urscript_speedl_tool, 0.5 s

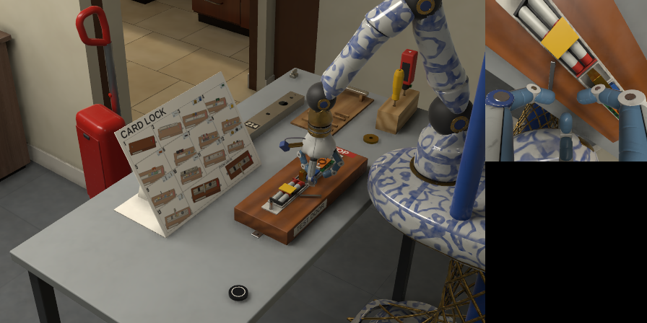R 201 1061 1479, 2 100 4, 37 -4 93, 34, tips 0 -25 132, 21 12 133, -21 12 133. Base. Camera 1151, 0 56 83, 100 0 0

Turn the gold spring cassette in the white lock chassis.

speedl(in_tool([0.071, 0.065, 0.007, -0.02, 0.22, -0.42]), a=5)
rq_move(191)
set_thumb([0.000, 0.000, 0.000])
set_index([0.000, 0.000, 0.000])
set_middle([0.000, 0.000, 0.000])
set_base([0.000, 0.000, 0.000])
